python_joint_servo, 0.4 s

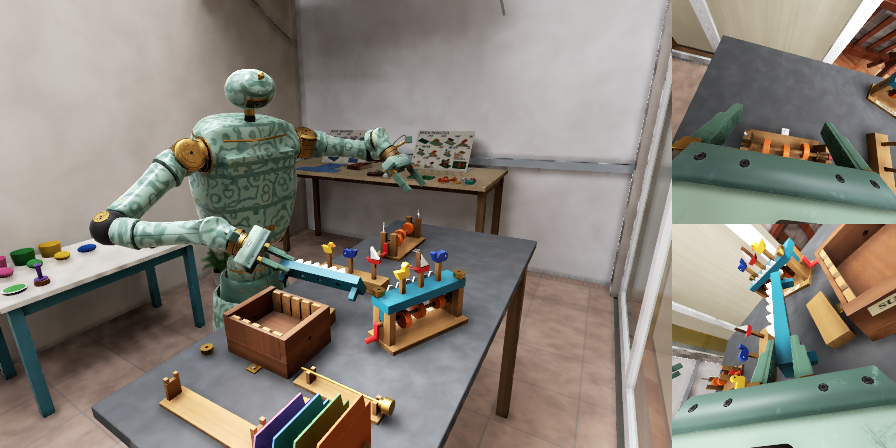R joints 33 61 -37 119 45 -30 -107, 569 -227 116, 78 50 -38, 19 -77 -61, 20. L joints 74 65 -52 124 78 -101 -87, 572 326 220, 70 11 -71, 17 -99 2, 110. Torso joints 233. Base. Camera 1288 -757 503, -68 67 -31, 71 70 -4
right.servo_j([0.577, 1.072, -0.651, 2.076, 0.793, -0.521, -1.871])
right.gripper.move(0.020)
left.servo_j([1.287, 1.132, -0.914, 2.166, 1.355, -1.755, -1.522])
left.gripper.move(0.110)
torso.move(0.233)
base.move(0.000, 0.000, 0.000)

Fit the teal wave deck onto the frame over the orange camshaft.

right.servo_j([0.851, 1.099, -0.674, 2.170, 1.146, -0.801, -1.763])
right.gripper.move(0.000)
left.servo_j([1.353, 1.001, -0.934, 2.114, 1.462, -1.849, -1.368])
left.gripper.move(0.102)
